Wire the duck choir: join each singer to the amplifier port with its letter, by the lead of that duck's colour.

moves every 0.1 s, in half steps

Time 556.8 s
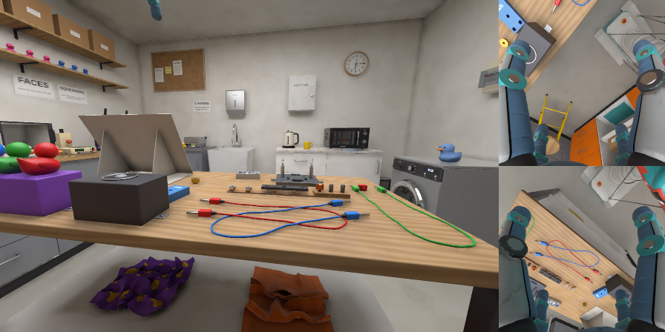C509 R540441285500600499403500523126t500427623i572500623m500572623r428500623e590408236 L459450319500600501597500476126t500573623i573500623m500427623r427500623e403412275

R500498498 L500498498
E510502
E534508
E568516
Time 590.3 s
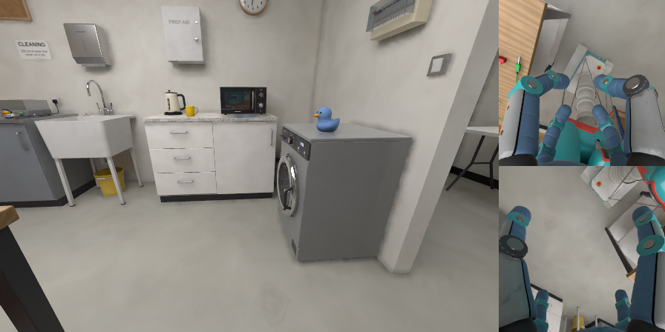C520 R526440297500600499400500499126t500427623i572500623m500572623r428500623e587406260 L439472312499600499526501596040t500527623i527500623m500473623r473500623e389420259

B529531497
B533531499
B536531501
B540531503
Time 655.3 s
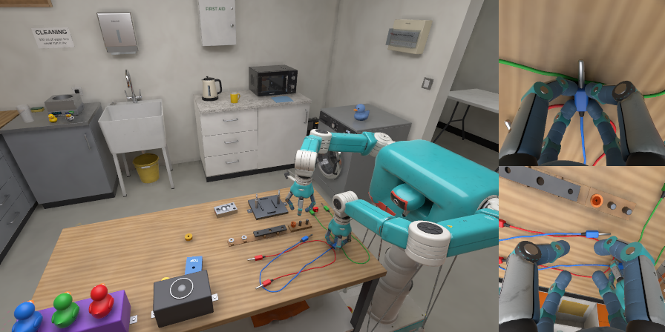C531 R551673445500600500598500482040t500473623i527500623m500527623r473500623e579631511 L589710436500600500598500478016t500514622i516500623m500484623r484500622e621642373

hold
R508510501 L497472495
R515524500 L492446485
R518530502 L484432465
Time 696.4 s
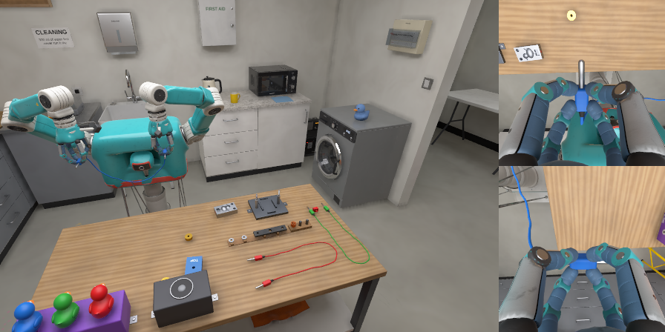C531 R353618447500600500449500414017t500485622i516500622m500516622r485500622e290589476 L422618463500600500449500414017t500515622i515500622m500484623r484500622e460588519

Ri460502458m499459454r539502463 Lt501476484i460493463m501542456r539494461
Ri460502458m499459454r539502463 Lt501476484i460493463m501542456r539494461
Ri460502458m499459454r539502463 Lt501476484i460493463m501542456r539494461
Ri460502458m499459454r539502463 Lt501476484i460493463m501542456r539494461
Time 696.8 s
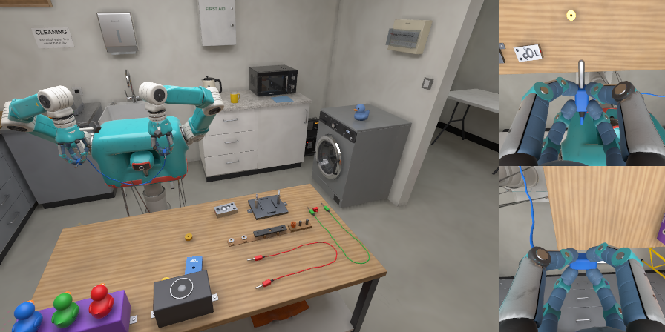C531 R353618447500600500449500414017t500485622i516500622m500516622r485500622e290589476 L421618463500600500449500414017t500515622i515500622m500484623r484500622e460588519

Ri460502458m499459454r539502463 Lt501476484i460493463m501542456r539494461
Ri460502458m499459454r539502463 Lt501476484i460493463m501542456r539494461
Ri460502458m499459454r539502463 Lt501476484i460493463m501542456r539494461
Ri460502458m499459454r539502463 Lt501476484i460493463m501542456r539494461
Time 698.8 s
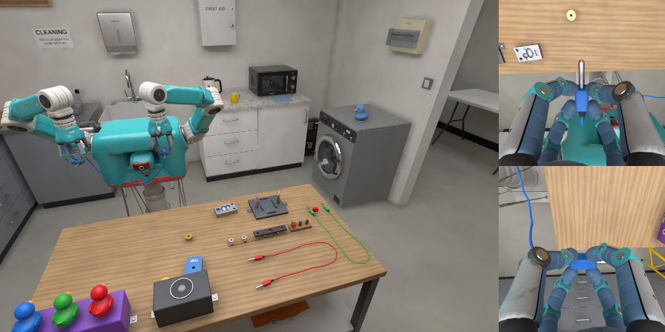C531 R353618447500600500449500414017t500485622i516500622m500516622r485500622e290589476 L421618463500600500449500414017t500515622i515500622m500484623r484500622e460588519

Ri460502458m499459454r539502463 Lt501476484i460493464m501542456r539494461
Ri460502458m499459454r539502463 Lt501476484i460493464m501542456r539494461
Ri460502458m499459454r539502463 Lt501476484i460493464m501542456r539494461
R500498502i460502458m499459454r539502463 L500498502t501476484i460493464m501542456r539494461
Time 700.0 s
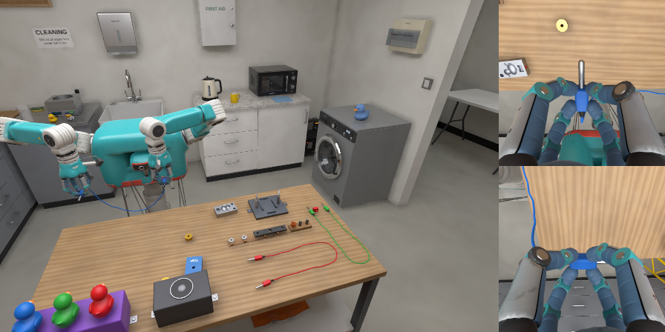C531 R351648437500600500450500413017t500485622i516500622m500516622r485500622e285601468 L418648454500600500451500413017t500515622i515500622m500484623r484500622e463599511

R494594468500498500500i460502458m499459454r539502464 L490594473498498500500i460493464m501542456r539494461
R495592470500498500500i460502458m499459454r539502464 L490594475498498500500i460493464m501542456r539494461e493536471
R495592470500498500500i460502458m499459454r539502464 L490592475500498500500i460493464m501542456r539494461
R495594470i460502458m499459454r539502464 L490592475500498500500i460493464m501542456r539494461
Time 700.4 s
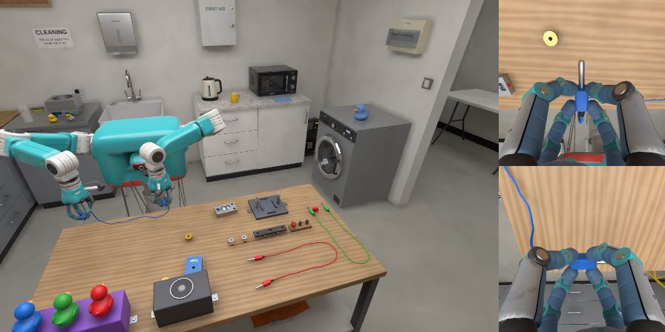C531 R350669430500600500452500412017t500485622i516500622m500516622r485500622e285611462 L416669448500600500452500412017t500515622i515500622m500484623r484500622e462608504

R494594466500498500500i460502458m499459454r539502464e509546480 L492594473i460493464m501542456r539494461
R494592466i460502458m499459454r539502464 L495592470498498500500i460493464m501542456r539494461
R500586465498498500500i460502458m499459454r539502464 L498586467i460493464m501542456r539494461
R502582459498498500500i460502458m499459454r539502464 L501580463500498500500i460493464m501542456r539494461
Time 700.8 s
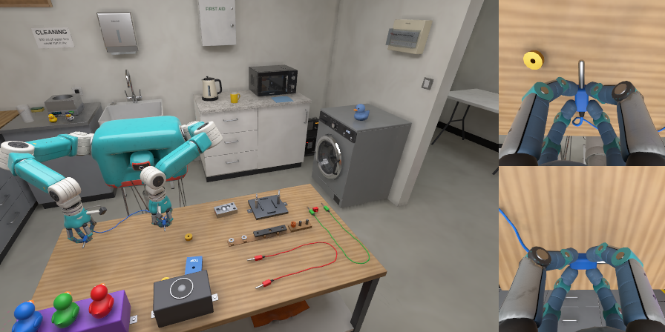C531 R350690422500600500453500412017t500485622i516500622m500516622r485500622e288622458 L415689441500600500453500412017t500515622i515500622m500484623r484500622e458619497

R508572452i460502458m499459454r539502464 L506570458i460493464m501542456r539494461
R513562448i460502458m499459454r539502464 L511558455i460493464m501542456r539494461
R514548454i460502458m499459454r539502464 L512546460i460493464m501542456r539494461
R511534466i460502458m499459454r539502464 L511536466i460493464m501542456r539494461
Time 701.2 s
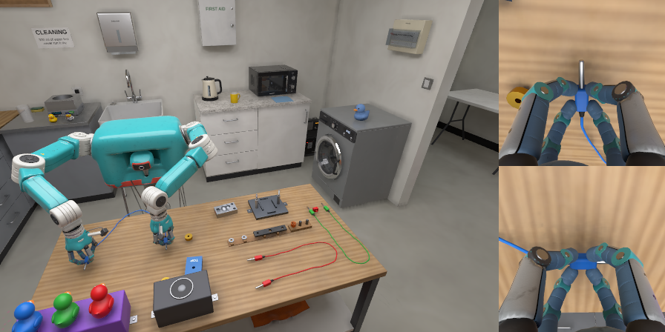C531 R352704411500600500453500412017t500485622i516500622m500516622r485500622e296633455 L417703431500600501453500411017t500515622i515500622m500484623r484500622e452631492

R508520475i460502458m499459454r539502464 L509524473i460493464m501542456r539494461
R507514481i460502458m499459454r539502464 L507516479i460493464m501542456r539494461
R506512483i460502458m499459454r539502464 L506512483i460493464m501542456r539494461
R506512485i460502458m499459454r539502464 L506510485i460493464m501542456r539494461
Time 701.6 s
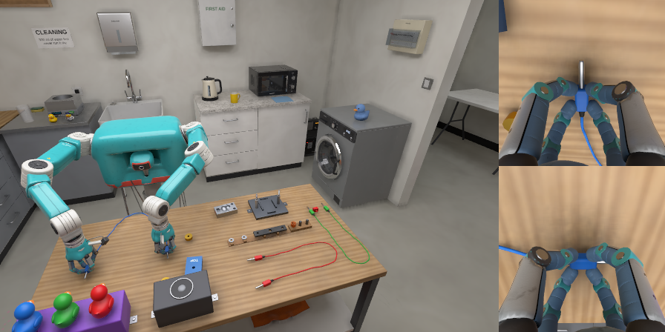C531 R354709406500600500453500412017t500485622i516500622m500516622r485500622e302639455 L418708426500600500453500411017t500515622i515500622m500484623r484500622e448637490

R502508490500500502500i460502458m499459454r539502464 L503506488i460493464m501542456r539494460
R501500496i460502458m499459454r539502464 Li460493464m501542456r539494460
Ri460502458m499459454r539502464 Li460493464m501542456r539494460
Ri460502458m499459454r539502464 Li460493464m501542456r539494460
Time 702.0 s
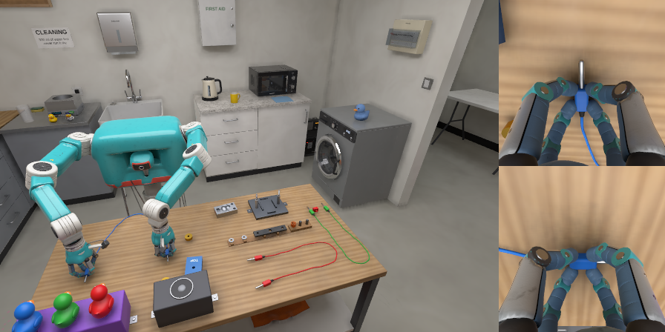C531 R354710404500600500453500412017t500485622i516500622m500516622r485500622e304640455 L419709424500600500453500412017t500515622i515500622m500484623r484500622e446639489

Ri460502458m499459454r539502464 Li460493464m501542456r539494460
Ri460502458m499459454r539502464 Li460493464m501542456r539494460
Ri460502458m499459454r539502464 L501496502i460493464m501542456r539494460
Ri460502458m499459454r539502464 Li460493464m501542456r539494460
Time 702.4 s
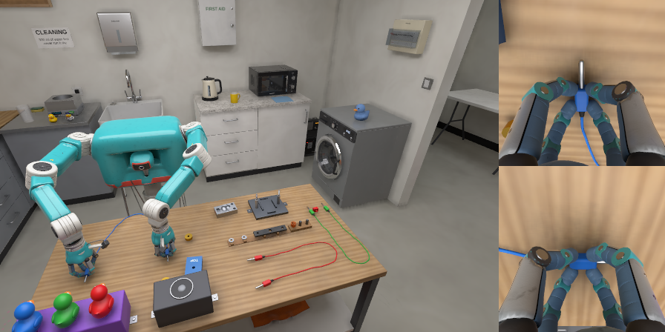C531 R354710404500600500453500412017t500485622i516500622m500516622r485500622e304640455 L419709424500600500453500412017t500515622i515500622m500484623r484500622e446639489

Ri460502458m499459454r539502464 Li460493464m501542456r539494460
Ri460502458m499459454r539502464 Li461493464m501542456r539493460
Ri460502458m499459454r539502464 Li461493464m501542456r539493460
Ri460502458m499459454r539502464 Li461493464m501542456r539493460
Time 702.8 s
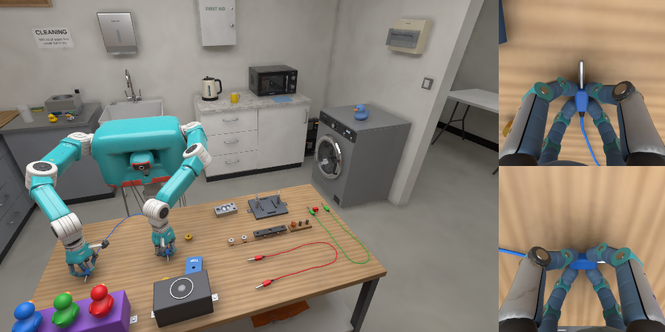C531 R354710404500600500453500412017t500485622i516500622m500516622r485500622e304640455 L419709424500600500453500411017t500515622i515500622m500484623r484500622e446639489

Rt500515492i471502478m499469476r527502482 Lt500485491i471497480m501531477r529497478
Rt500503499i494500497m500494497r505500498 Lt500497499i494499498m500506498r506499498
Rt500499500i501500500m500501500r499500500 Lt500501500i501500500m500499500r499500500
Rt500498500i503500500m500503500r498500500 Lt500502500i502500500m500497500r497500500
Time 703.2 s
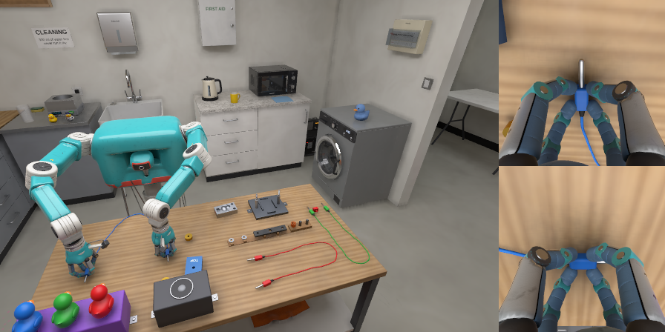C531 R354710404500600500453500412020t500484623i516500622m500517623r483500623e304640455 L419709424500600500453500411019t500516623i517500623m500483623r484500622e446639489

Rt500497500i504500500m500503500r497500500 Lt500503500i503500500m500496500r496500500
Rt500494500i506500500m500506500r494500500 Lt500506500i505500499m500495500r494500500
Rt500488500i511500500m500511500r489500500 Lt500512499i510500499m500489499r488500500
Rt500489500r490500500 Lt500509500i509500500m500491500
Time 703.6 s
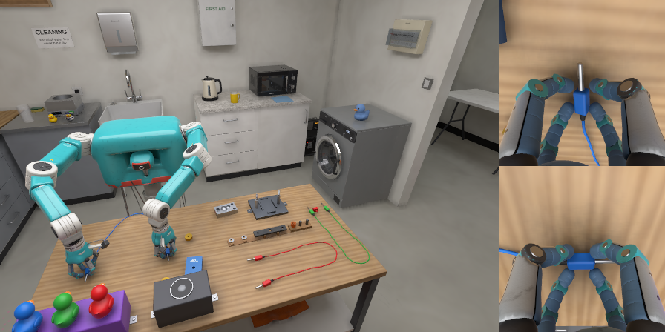C531 R354710404500600500453500412032t500477623i523500623m500523623r477500623e304640455 L419709424500600500453500411032t500523623i522500623m500477623r477500623e446639489

Rt500494500i506500500m500506500r494500500 Lt500506500m500494500r494500500
hold
hold
hold
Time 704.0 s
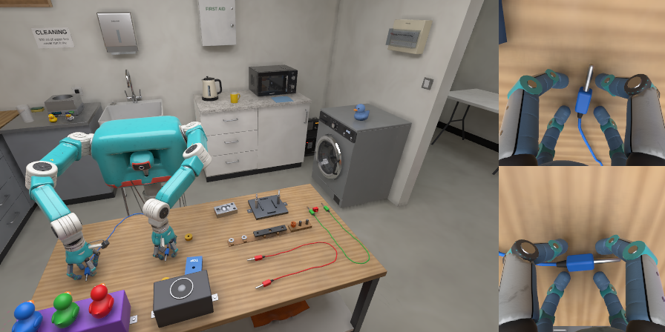C531 R354710404500600500453500412045t500471623i529500623m500529623r471500623e304640455 L419709424500600500453500411043t500528623i528500623m500471623r471500623e446639490

R500494502 L501490504
R499482504 L499470506r500500501
R499472506 L498458508499506498500
R498470508499500498500 L495464513494520490500
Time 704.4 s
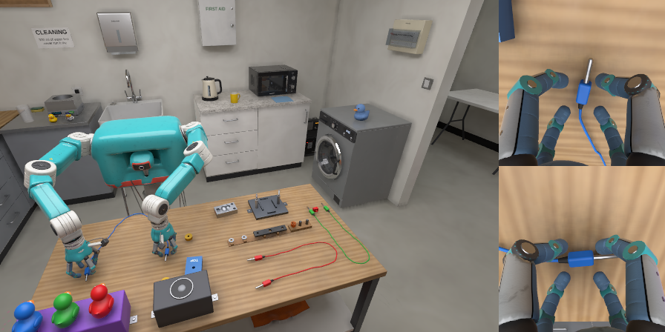C531 R354707404500600500453499412044t500471623i529500623m500529623r471500623e303639455 L419705425501600500452500412043t500529623i528500623m500471623r471500623e448635490

R498474510495500497500e477472502 L494476517490534481500
R495478511484500496500e467460502 L492484517489544477500
R494480515479500495500e456460503 L494486515488548474500
R493482519477500492500 L494486515486550474500
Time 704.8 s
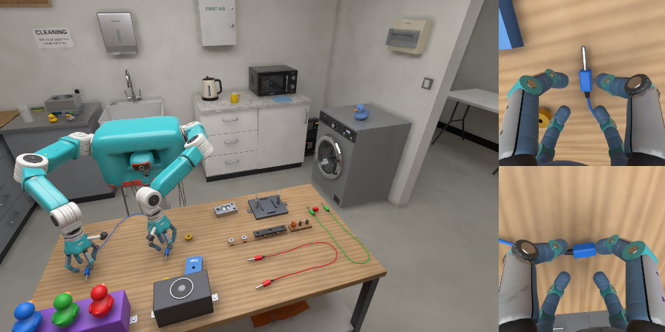C531 R353703406503599490453492412044t500471623i529500623m500529623r471500623e296631455 L418701428515598489428503430043t500529623i528500623m500471623r471500623e449628492

R495482519473500491500 L494486517486552474500e500458510
R495484521471500491500 L493486519486552474500
R495484521469498490500 L493486519486550474500
R494484523469498490500 L493486519488550474500
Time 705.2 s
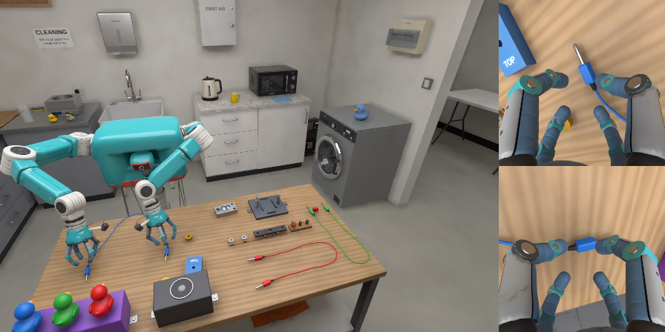C531 R352700410509595470452477415044t500471623i529500623m500529623r471500623e286624458 L417699431526592470409514462043t500529623i528500623m500471623r471500623e449619494

R494486523469500490500 L493486519488550474500
R494486523469500490500 L495486519486550474500
R494484525469500490500 L495488519486550474500
R492486523469500490500e480490507 L495488519486550474500
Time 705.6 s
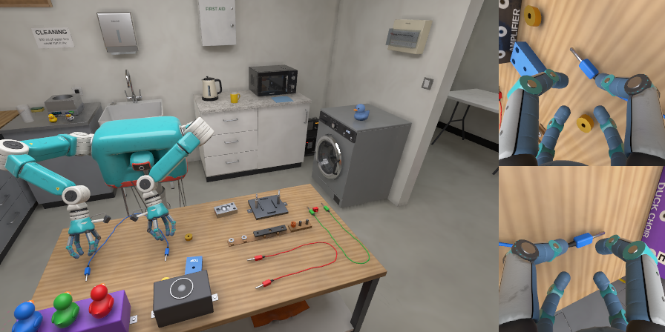C531 R351697414516585449451462422045t500471623i529500623m500529623r471500623e280620460 L416696435528582451405530495043t500529623i528500623m500471623r471500623e450613497

R493486521471500491500 L493486519486552472500
R495486521473500491500 L493486521486552472500
R496488517477500492500 L494488517489542479500
R498492510487500495500 L498494510495522488500
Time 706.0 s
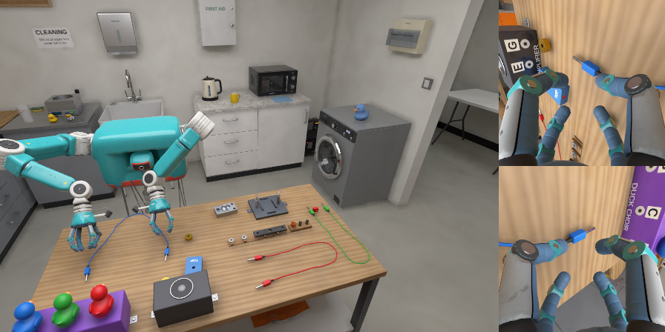C531 R350695418521572434448451430045t500471623i529500623m500529623r471500623e276620461 L414694438522572434416548525043t500529623i528500623m500471623r471500623e451608500

hold
hold
hold
R502514484500494500500m500499500r501500500 L507514487500512500500t500499500i497500500m500503500r504500499
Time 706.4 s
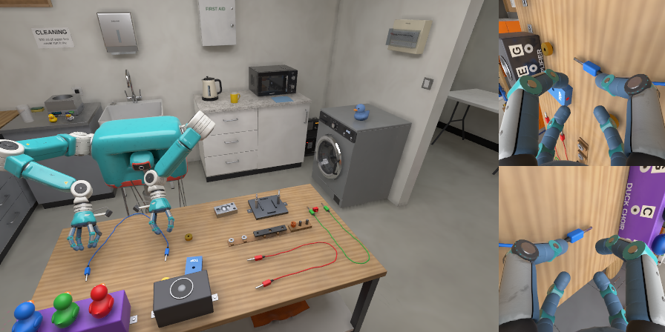C531 R350695418522571433448450431044t500471623i529500623m500529623r471500623e275621461 L414694438520571432418550528043t500529623i528500623m500471623r471500623e451608500

R505532464500488500500t500507498i490500497m500489497r511500497 L513534472500522500500t500492497i488500496m500512496r513500495
R505542454500486502500t500502500i498500500m500498500r502500500 L514544467500526502500t500496499i494500498m500505498r506500498e522532493
R507540456500486502500t500508498i488500497m500488496r512500496 L512542468498524501500t500490497i486500495m500514495r514500495e518534492
R505532470500490500500t500498501i503500501m500502501r498500501 L508532477498514500500t500503502i506500502m500495502r494500502e513532491
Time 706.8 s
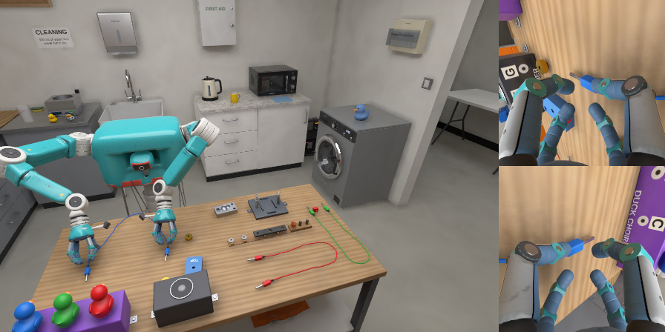C531 R351704409528571435455450426031t500476622i522500621m500521621r479500621e276627459 L417704431508570429424550541026t500521621i518500620m500482620r482500620e456614498

R506524483t500498501i503500501m500504501r496500501 L506524485r493500503
R505520487i506500502 L501518486500502500500i509500503
R505518489 L501518488
R504508493 L500510492
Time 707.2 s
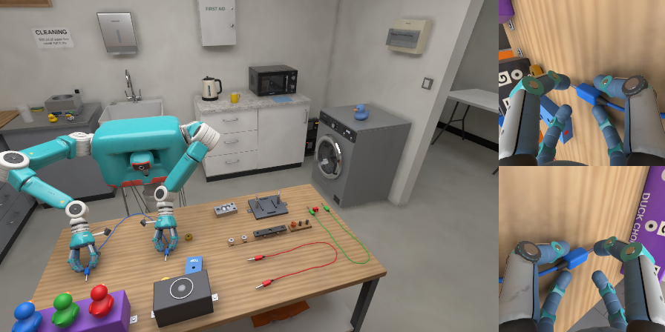C531 R353708406529571435456450426039t500474623i526500623m500526623r474500623e278631457 L417708428507570429424550542037t500525623i526500623m500474623r474500623e456619496

hold
hold
Rt500503500i496500500m500497500r503500500 Lt500497500i496500500m500503500r504500500
R500500502t500511500i489500500m500489500r511500500 Lt500489500i489500500m500511500r512500500
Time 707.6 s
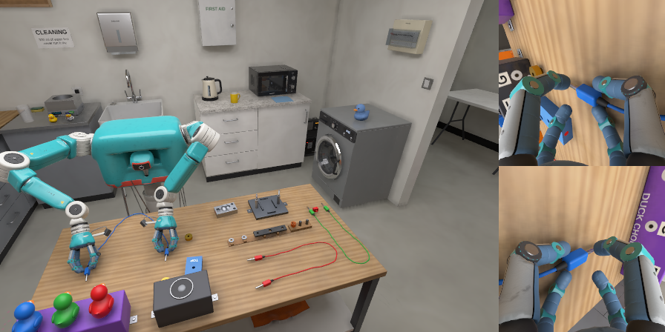C531 R353709406529571435456450426037t500475623i525500623m500525623r474500623e278631457 L417708428507571429424550542035t500524623i525500623m500475623r475500623e456620496

Rt500511500i489500500 Li488500500r512500500
Rt500510500i489500500m500489500r511500500 Li491500500m500509500r508500500
Rt500508496i487500494m500487494r513500494 Lt500489493i482500490m500517490r519500489
Rt500520487i472500480m500473481r530500479 Lt500478484i469500476m500531476r534500473
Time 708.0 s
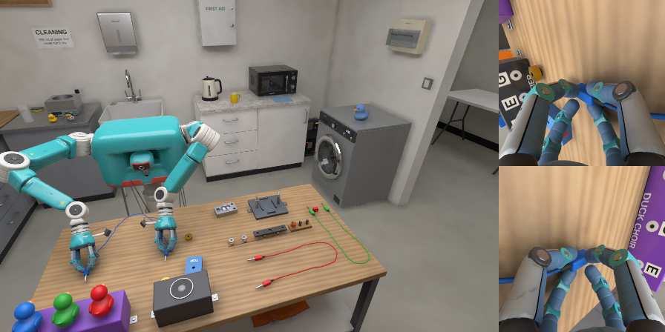C531 R353709406529571435456450426014t500484623i511500621m500511620r483500623e278632457 L417708427507571429424550542011t500515622i509500619m500491619r483500623e456620496

Rt500529476i465500465m500465466r540500462 Lt500472477i466500466m500534467r540500462
R500498500i472500473m500473473 L500498502t500473478i473500474m500526476r540500462
R500500502i472500473m500476476r539500463e506496500 Lt500475480i473500475r541500461
R500502502t500526479i473500475m500476477 L500500502
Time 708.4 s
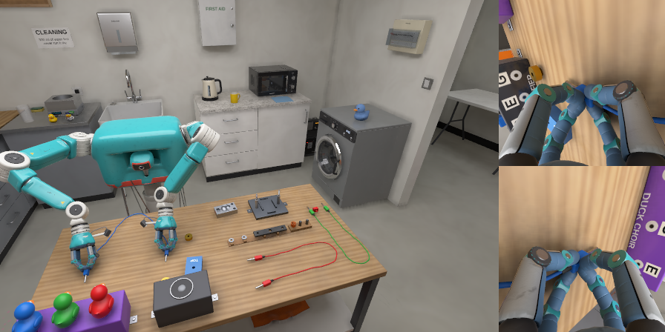C531 R353709405529571435456450426004t500487621i506500616m500504615r483500622e279631457 L417708428507570429424550542003t500513620i506500616m500496615r483500623e456620496

R500504502t500525480
hold
R500504502
L501500502
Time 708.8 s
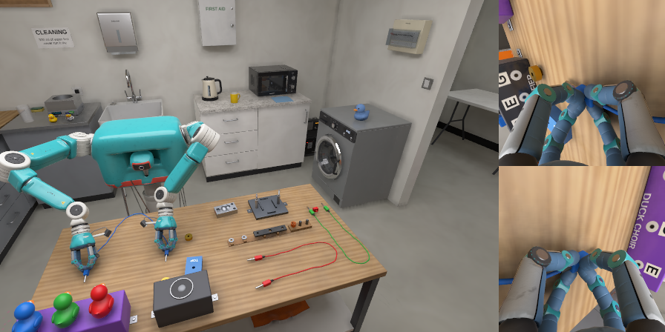C531 R353709405529570435456450426003t500487620i506500616m500504615r483500622e279631457 L417708428507570429424550542003t500513620i506500616m500497615r483500623e456620496

hold
hold
R500474502 L500474500
R498444500t500524481r540501462 L500444500
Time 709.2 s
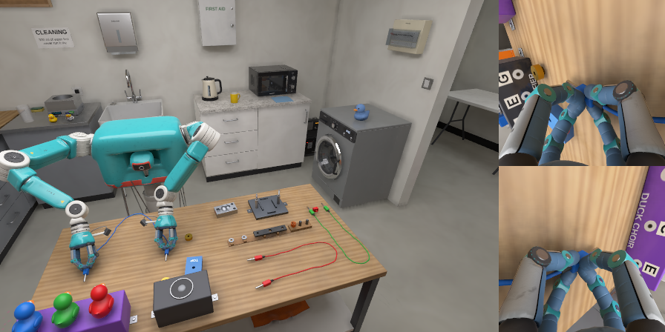C531 R353706405529571435456450426003t500487620i506500616m500504615r483500622e279630457 L417705427507570429424550542003t500513620i506500616m500497615r483500623e456619497

R493414494500502500500e490442516 L505414497500496500500e496436526
R484402490500506500500e488434522 L516404496502490500500e493430529
R472404479502510500500e484440523 L530406489502484500500e494436532
R461418466502512500500e480454522 L544420482500478500500
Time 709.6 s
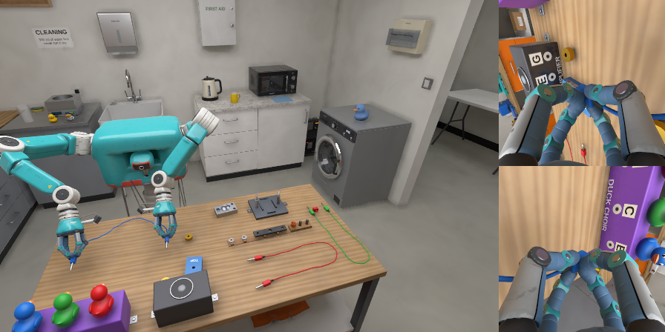C531 R348687402525571435452450428003t500487620i506500616m500504615r483500622e276617462 L422686425513571431421550536003t500513620i506500616m500497615r483500623e455605503

R446454452500512500500e478480515 L561458472500478498500t500476481r541499460
R441490440500512500500t500524482r540501461 L571496462500482498500
R461532435 L561536453500488500500
R490556434 L538558446
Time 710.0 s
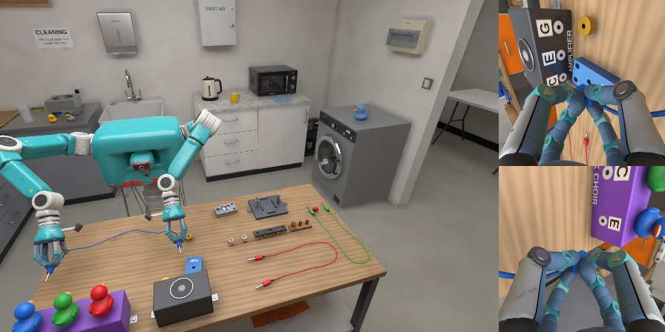C531 R339688388521571433447451431003t500487620i506500616m500504615r483500622e273617463 L435688416521571433417550526003t500513620i506500616m500497615r483500623e457607503

R509564440r540501461 L524566446t500476482r541499460
R513558448r540501461e547548475 L516558452r541499460e499572469
R512546460r540501460 L513544464r541499460e503562478
R511532472r540502460 L511530472500500500500r541499460
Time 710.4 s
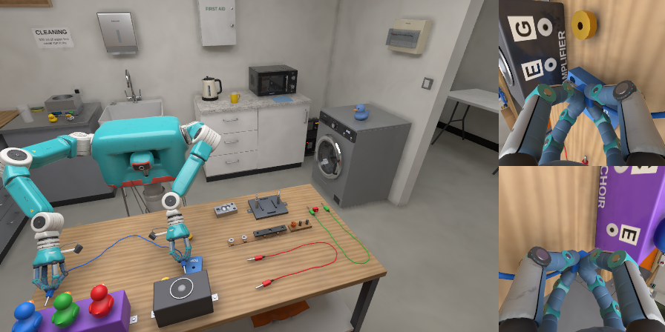C531 R342700377521571433447451431003t500487620i506500616m500504615r483500622e282628457 L439700406521571433417550526003t500513620i506500616m500497615r483500623e457621496

R506516485r540502460 L504514484r541498459
Rr540502460 Lt499476482r541498459
Rr540502460 Lt499476482r541498459
Rt499523482r540502460 Lt499476482r541498459
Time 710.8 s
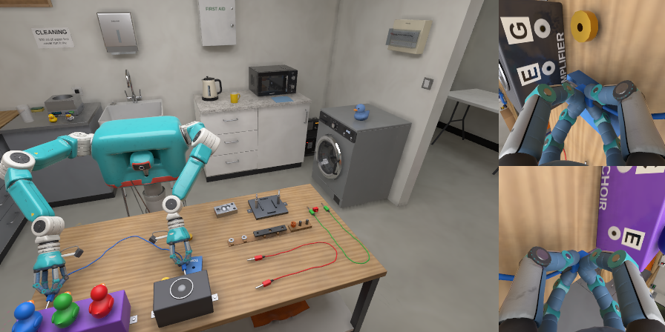C531 R342702376521571433447451431003t500487620i506500616m500504615r483500622e284630457 L439702405521571433417550527003t500513620i506500616m500497615r483500622e456624495

Rr540502460 Lt499476482r541498459
Rt499523483r540502460 Lt499476482r541498459
Rt499523483r540502460 Lt499476482r541498459
Rt499523483r540502460 Lt499476482m500523477r541498459
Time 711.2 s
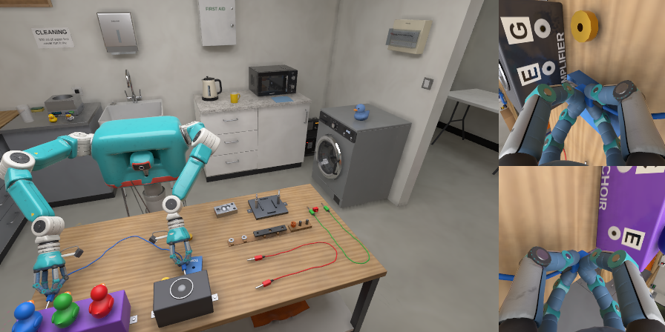C531 R342702376521571433447451431003t500487620i506500616m500504615r483500622e284630457 L439702405521571433417550527003t500513620i506500616m500497615r483500622e456624495

Rt499523483r540502460 Lt499476482r541498459
Rt499523483r540502459 Lt499476483r541498459
R500496500t499523483r540502459 L498496500499500498500t499476483r541498459
R511498490490496498500t499523483r540502459 L497498489493502488500t499476483r541498459
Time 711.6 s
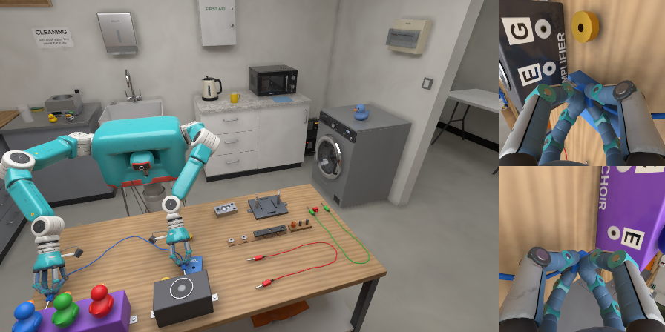C531 R343702376521571432447450431003t500487620i506500616m500504615r483500622e284630456 L439702404522570432418551526003t500513621i506500616m500497615r483500622e456624495

R524502479483490496500t499523483r540502459 L491498477485504478500t499476482r541498459
R522504477484490496500t499523483r540503459 L492500473485504478500t499476482r541498458
R514500479490494498500t499523483r540503459 L496498474488504483500t499476482r541498458
R510496484t499523483r540503459 L500496482t499476482r541498458
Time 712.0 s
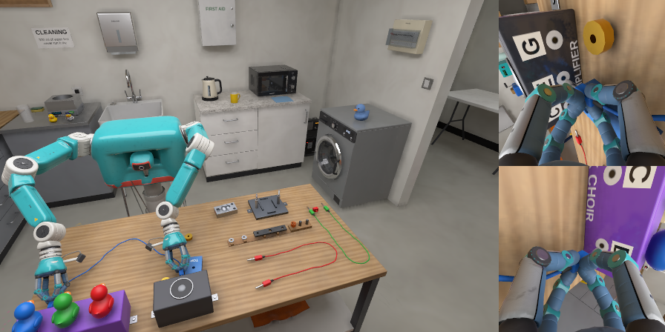C531 R347703371527563428450445433003t500487620i506500616m500504615r483500622e286635455 L438702398529559425427565523003t500513621i506500616m500497615r483500622e450628492

R507496487t499523484r540503459 L502496484497502497500t499476482r541498458
R503496486t499523483r540503458 L504496484t499476482r541498458
R503498488t499523483r540503458 L505496487t499476482r541498458
R502496492t499523483r540503458 L502496492t499476482r541498458
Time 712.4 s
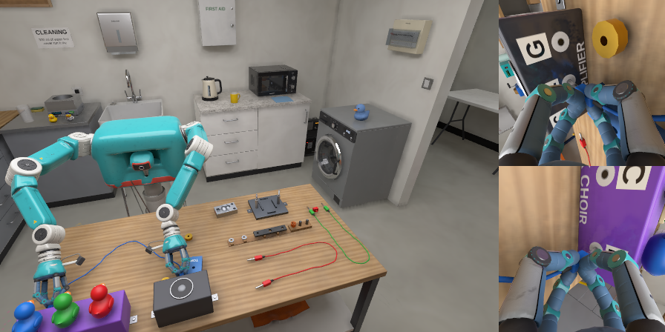C531 R348702368527563427450445433003t500487620i506500616m500503615r483500622e289637455 L439702395529559425428565523003t500513621i506500616m500497615r483500622e449631491

Rt499523483r540503458 Lt499476483r541497458
Rt499523483r540503458 Lt499476483r541497458
Rt499523484r540503458 Lt499476482r541497458
Rt499523484r540503458 Lt499476483r541497458
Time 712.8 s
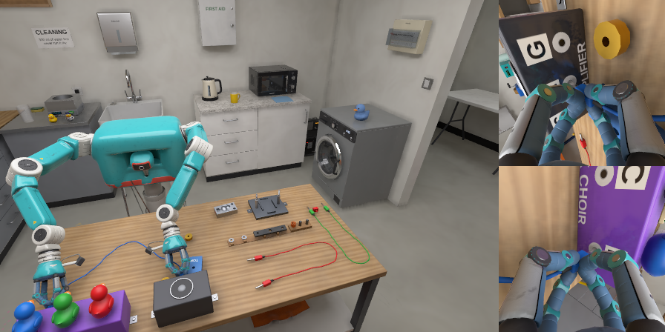C531 R348702367527563427450445433003t500487620i506500616m500503615r483500622e289637455 L439702395529559425428565523003t500513621i506500616m500497615r483500622e448631491

Rt499523484r540503458 Lt499476483r541497458
R501498496t499523484r540503458 L501496494t499476483r541497458
R503498488t499523484r540503458 L503496486t499476483r541497458
R504500483t499522484r540503458 L504496483t499476483r541497458
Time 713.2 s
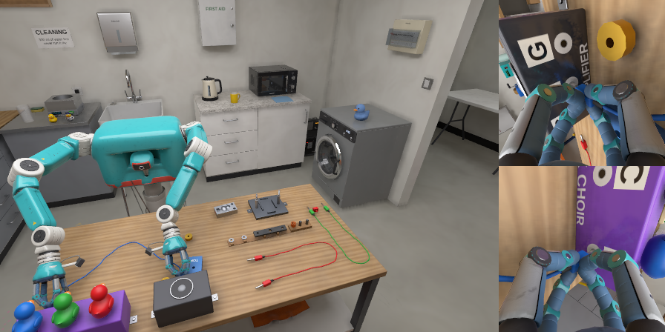C531 R349703366527563428450445433003t500487621i506500616m500503615r483500622e291637455 L440702393529559425428565523003t500513621i506500616m500497615r483500622e448632491

R505498481t499522484r540503458e526506496 L505496479t499476483r541497458
R506498477t499522484r540503458 L506498475t499476483r541497458
R506498477t499522484r540503457 L506496475t499476483r541497457
R507498473t499522484r541503458 L507496471t499477483r541497457
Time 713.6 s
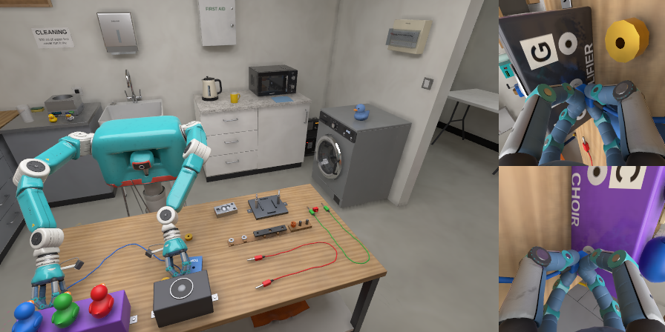C531 R349702363527564428450445433003t500487620i506500616m500503615r483500622e295639455 L441702391529559425428565523003t500513621i506500616m500497615r483500622e446635490

R510498469t500526479r540500464 L508498467t500474479r540500462
R508498477 L507498473
hold
hold
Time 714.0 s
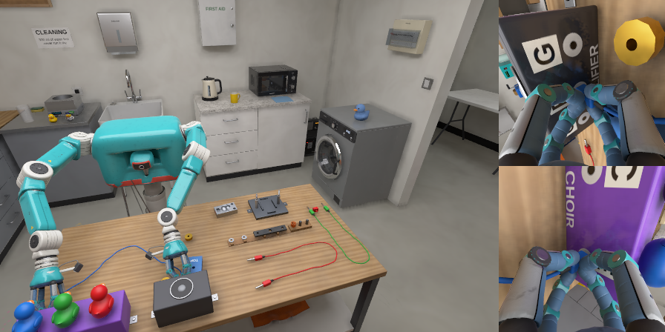C531 R350702361527564428450445433003t500487620i506500616m500503615r483500622e298641454 L441702389529559425428565523003t500513620i506500615m500497615r483500622e445637489

R502498490 L501496488
R501498494 L500496492498500500500
R500498498 L499496496
R500498502 L498496500
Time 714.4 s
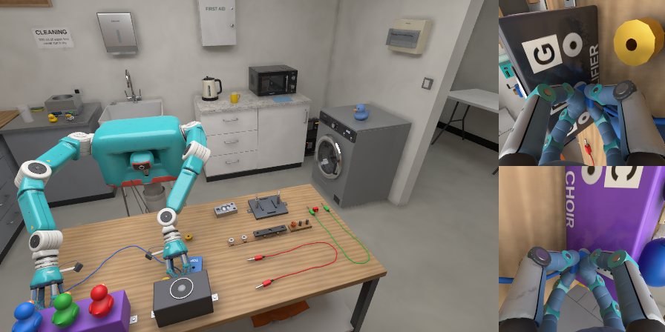C531 R350703361527563427450445433003t500487620i506500616m500503615r483500622e297640454 L441702389530559425428565523002t500513620i506500616m500497615r483500622e446636490

L498496501
hold
hold
Rt500520486i478500483m500481484r534500475 Lt500480486i479500483m500519484r534500474
Rt500507496i492500495m500493495r513500494 Lt500493496i492500495m500507495r514500493
